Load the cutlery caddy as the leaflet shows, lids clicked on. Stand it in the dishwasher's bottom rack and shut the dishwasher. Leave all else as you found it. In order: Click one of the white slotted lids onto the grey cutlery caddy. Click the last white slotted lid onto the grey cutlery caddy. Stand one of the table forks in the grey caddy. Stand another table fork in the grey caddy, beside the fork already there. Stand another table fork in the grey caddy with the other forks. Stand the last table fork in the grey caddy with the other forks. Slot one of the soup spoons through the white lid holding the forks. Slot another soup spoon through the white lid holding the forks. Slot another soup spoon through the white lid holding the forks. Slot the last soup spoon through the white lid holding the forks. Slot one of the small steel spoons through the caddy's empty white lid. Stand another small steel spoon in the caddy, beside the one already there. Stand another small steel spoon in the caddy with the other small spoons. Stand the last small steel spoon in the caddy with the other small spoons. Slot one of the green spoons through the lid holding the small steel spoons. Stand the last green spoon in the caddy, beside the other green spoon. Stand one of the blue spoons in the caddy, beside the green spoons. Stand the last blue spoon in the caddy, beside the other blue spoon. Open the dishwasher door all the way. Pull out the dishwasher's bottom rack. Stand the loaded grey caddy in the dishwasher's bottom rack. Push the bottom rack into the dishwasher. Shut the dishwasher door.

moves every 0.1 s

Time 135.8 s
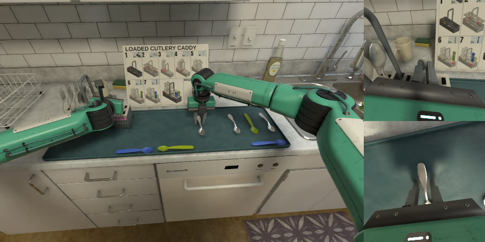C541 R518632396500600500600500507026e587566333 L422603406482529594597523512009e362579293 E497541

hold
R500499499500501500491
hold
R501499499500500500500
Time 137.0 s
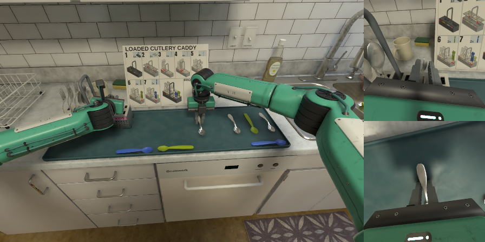C541 R518632396500600500600500507013e587566333 L423604406482529594597523512019e362579294 E497541

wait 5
R500499499
hold
hold
hold
R501493499 L502496494
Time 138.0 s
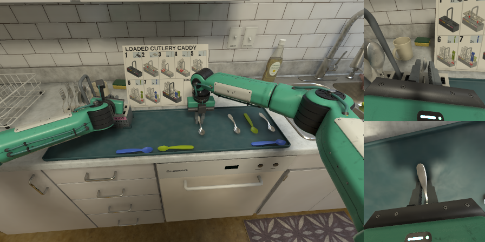C541 R518632396500600500600500507013e587566333 L423604406482529594597523512019e362579294 E497541

R500485498 L504494486
R495473497500498500500 L506489473
R487464496500495500500 L508484460
R474457493500491500500 L510481452501501502500
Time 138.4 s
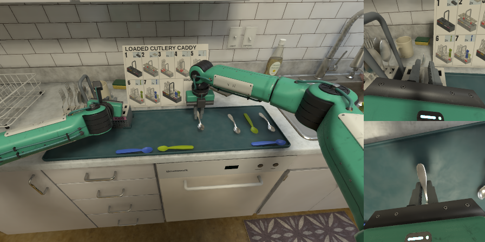C541 R515622395500600500599500510013e585561333 L425600396482529594597523511019e359578290 E497541

R464455490500487500500 L512481450502502504500
R458455489500485500500 L515484458503504508500
R456456489500484500500 L518487469504507514503
R454459489500483500500 L522490479506511520500
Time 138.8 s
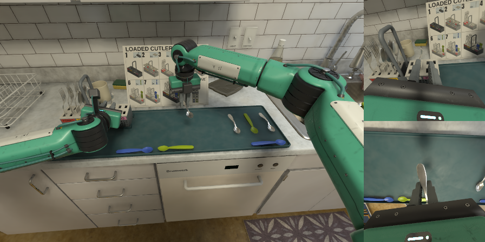C541 R498603392500600500595500531013e573552336 L431593379485524596594535506022e356576286 E497541

R452465488500482500500 L523492485508513523500e500494501
R448472487500481500500 L524493488509514525500e500493502
R445479486500480500500 L525494488509514525500
R445487486500480501500 L525494488508514525500
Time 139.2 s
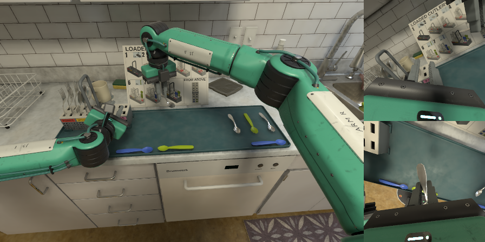C541 R476591386501600499583500556013e553545335 L441590373499509600576565495022e355573287 E497541

R449491487500481501500 L525494488508514525503
R462494490501486500500 L526494487509514525500
R477496493501491500500 L526495487509514525500
R491498496 L527495487508515525500
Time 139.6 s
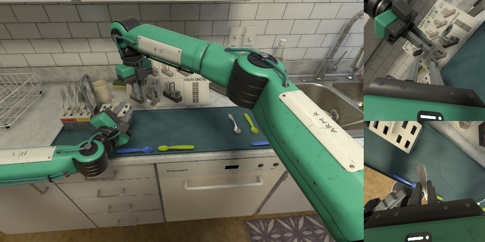C541 R459588383501600500569499573013e537544332 L451588369518500598545589492025e355570287 E497541

R498499498 L527496487508515524500
L525496489508513523500
L523497493507512521500e503484505
L521497501505509516500
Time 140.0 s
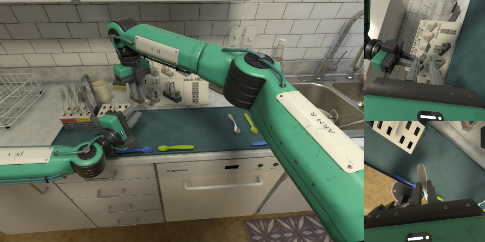C541 R458588382501600500568500573013e536544332 L462587365538499593511599497025e355565288 E497541

L520498509504506511500
L518499517502504506500
L516499522
L512498520
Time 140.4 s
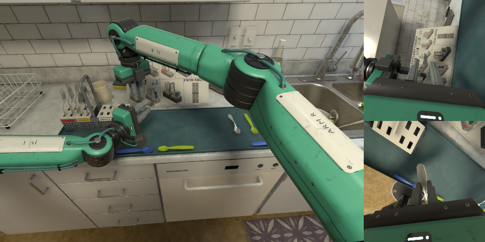C541 R458589382501600500568500573013e536544332 L469587371544500590500600500025e360562294 E497541

L508499514
L504498506
L502499501500500501500
hold
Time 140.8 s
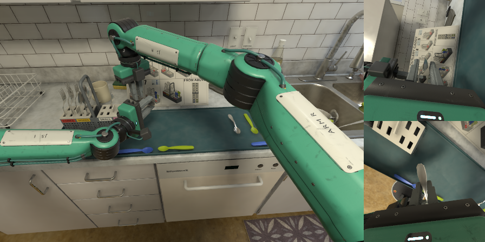C541 R458589382501600500568500573013e536544332 L471587376544500590500600500025e363562297 E497541

hold
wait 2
R502499498
hold
R502499499
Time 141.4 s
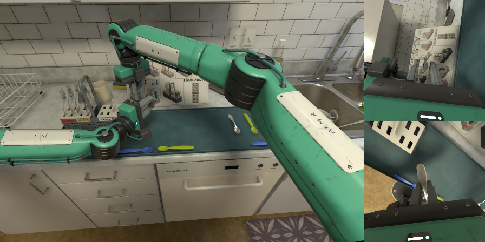C541 R458589382501600500568500573013e536544332 L471588376544500590500600500025e363562297 E497541

hold
hold
hold
L501498498500500500475
hold
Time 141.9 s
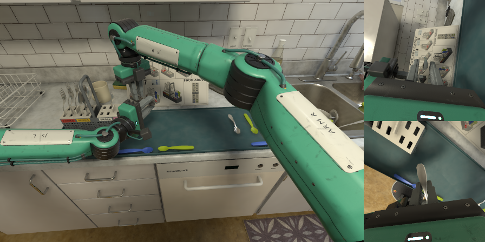C541 R458589382501600500568500573013e536544332 L471587375544500590500600500016e363562297 E497541

hold
L502499499
R502499498500500500519
hold
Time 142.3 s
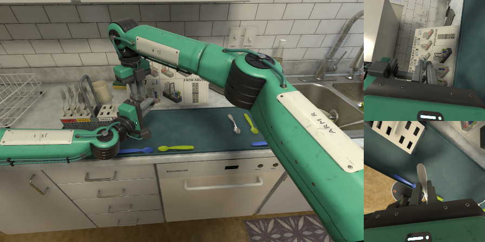C541 R458589382501600500568499573021e536544332 L471587375543500590500600500009e363562297 E497541

hold
hold
R501494499
R501486499
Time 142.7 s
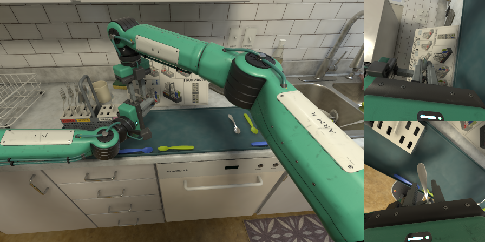C541 R458587382501600500568500573032e536544332 L471587375544500590500600500009e363562297 E497541

R510483501500501500500 L499499495499498497500
R525486505500505500500 L495498487498496492500
R542494511500509501497 L488497484496492486500
R554505515500511501500 L479495486494489479500
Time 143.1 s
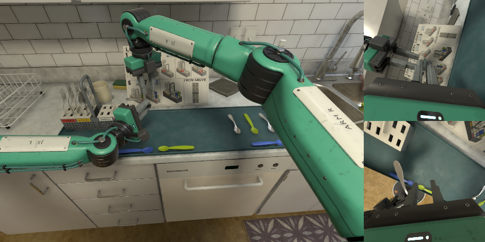C541 R470583386500600500574500567029e544541334 L467587371536499593515599496009e361565295 E497541

R562513518500513500500 L472493492492487475500
R562515517500513500500 L467491500492486475500
R561515515500513500497 L464489505493486475500e492504489
R561517513500513500500 L463490507493486474500
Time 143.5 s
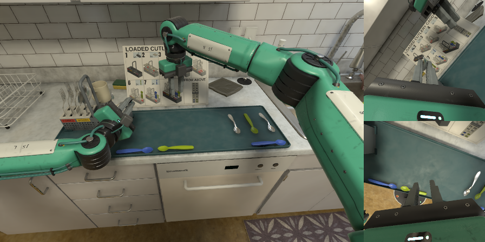C541 R496590393500600500586500551026e566545335 L452583371516500599553585492009e357569289 E497541

R560519510500513500500 L464490507492486474500
R560522508500513500500 L465490506492486475500
R560525506500513500500 L465491508492486475500
R560526504500512500500e542513490 L465493512492486476500
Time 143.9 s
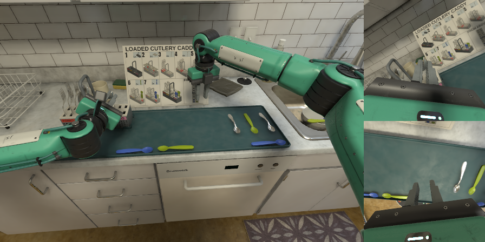C541 R521600397500600500594500533026e586550333 L436580375496509599581558497009e353569284 E497541

R559528502500512500500e540512488 L466494519493487477500
R558529500500512500500 L468496527494488479500
R556530499500512500500 L469498535494490481500
R554528499500511500500 L470499542495491483500
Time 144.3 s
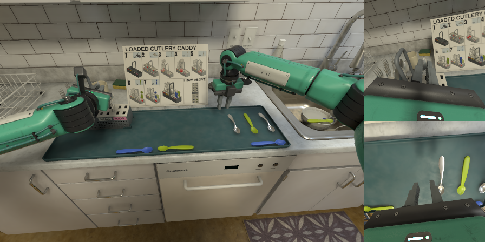C541 R546613398500600500599500516026e604556327 L422579388485522596595531508009e352569283 E497541

R545523499500509500500 L474500543496492486500
R531516499500507500500 L481503540497495491500
R516508499 L489506531498497495500
R506502499 L495512520
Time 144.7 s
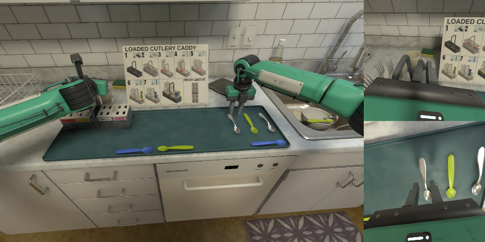C541 R557620398500600500600500508026e612560322 L414581404480528594597519515009e356570288 E497541

L499514509
L501515502
L501513499
L501509499
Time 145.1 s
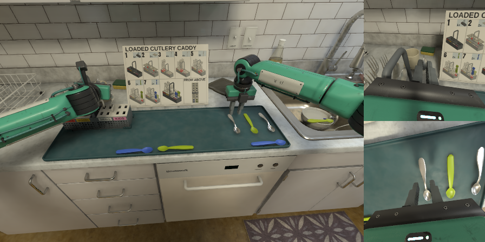C541 R557619398500600500600500508026e613560322 L414588406481528594597519514009e357573290 E497541

L500505499
hold
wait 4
R499499499
hold
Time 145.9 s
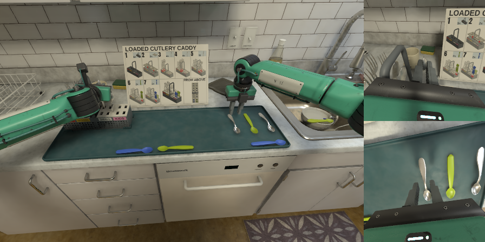C541 R557619398500600500600500508026e612560322 L414589406481528594597519514009e357573289 E497541

hold
hold
R500503499500501500500 L500503499
R500508500 L500509499e501502501
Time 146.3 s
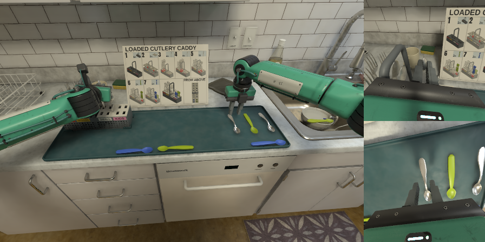C541 R557621398500600500600500508026e612560322 L414590406481528594597519514009e357573289 E497541

R500514501 L500516499e502503502
R500518501500501500500 L501520499500500501500e503508502
R500519500 L502523499499500502500
R500518500 L503522500498500502500
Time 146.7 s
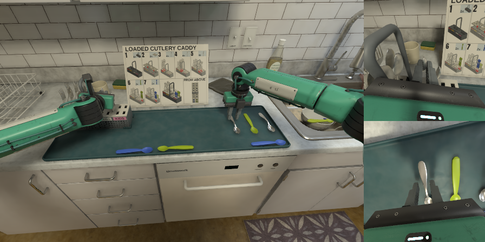C541 R557627398500600500600500507026e611563323 L414598406480528594597521514009e358576289 E497541

R500514499 L503517499498500502500
R500509499 L502511499
L501505499499500501500
L500501499
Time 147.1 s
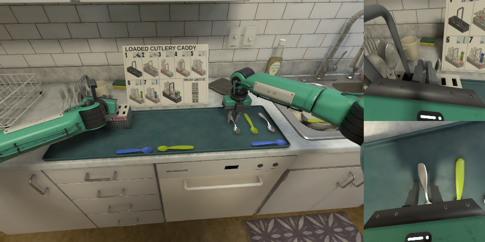C541 R557632399500600500600500507026e611566323 L415604406480530593596523514009e359578290 E497541

hold
R500499499500500500491
hold
hold
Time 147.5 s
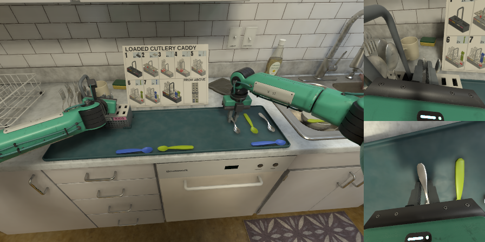C541 R557632399500600500600500507017e611565323 L415604406480530593596523514009e359578290 E497541

hold
R500499498500500500496 L500499499500500500510
L501499499500500500508
R501499499500500500497
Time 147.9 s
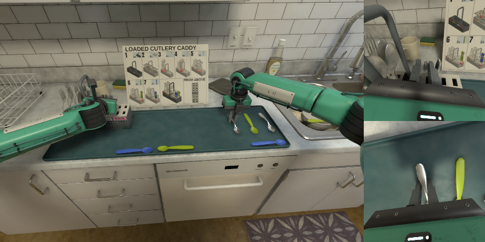C541 R557632398500600500600500507014e611566323 L415604406480530593596523514017e359578290 E497541

hold
R500499499500500500494
L501499499
R500499499500500500493
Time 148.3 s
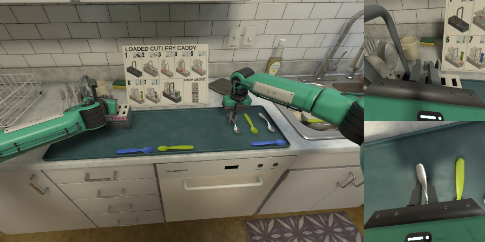C541 R557632399500600500600500507013e611566323 L415604406480530593596523513017e359578291 E497541

L501499498
hold
hold
hold
